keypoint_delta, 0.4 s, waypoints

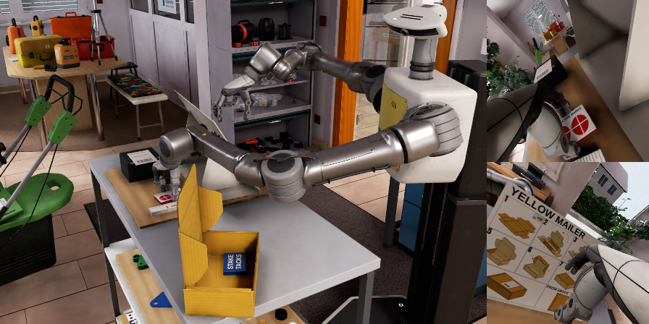R -45 485 1538, -7 100 -1, -98 -7 -17, 74, tips 11 6 134, 26 97 136, 7 96 135, -11 43 71. L -246 664 1321, -1 100 1, 53 2 -85, 53, tips 12 -10 134, 25 -79 135, 7 -79 135, -10 -44 66. Base. Camera 692, -1 39 92, 100 2 0

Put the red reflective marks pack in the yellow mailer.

R500500501496499498505500499t500500500i500500500m500500500r500500500 L500470500492500513508500487t502477497i499510498m499511497r500499496 B500500500
